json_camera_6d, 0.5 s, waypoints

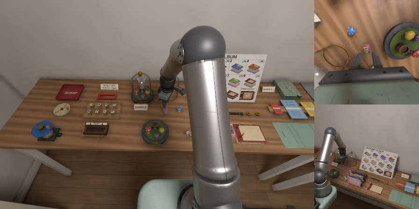R 51 -6 860, 0 62 79, -44 71 -56, 32. Base. Head 0 52. Camera 767, 0 -62 -78
{"arm": {"position": [0.051, -0.006, 0.860], "rotation": [0.899, 0.344, -0.271, -0.437, 0.707, -0.556], "gripper": 0.032}, "base": [0.000, 0.000, 0.000], "head": [0.000, 0.900]}

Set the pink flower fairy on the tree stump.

{"arm": {"position": [0.051, 0.013, 0.884], "rotation": [0.931, 0.287, -0.227, -0.366, 0.731, -0.576], "gripper": 0.032}, "base": [0.000, 0.000, 0.000], "head": [-0.002, 0.900]}
